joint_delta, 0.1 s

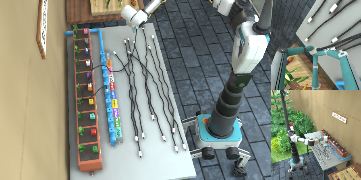R joints 98 46 -114 92 77 -101 20, 588 -448 927, -16 -54 -83, 87 32 -38, 10, tips 0 -13 198, -6 7 194, -11 4 198. Torso joints 360. Base. Camera 602 1166 2294, 0 -62 -78, -100 0 0

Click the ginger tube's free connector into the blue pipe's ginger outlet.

R535510567485547506536524t500528489i483480488m535482483 B500500500
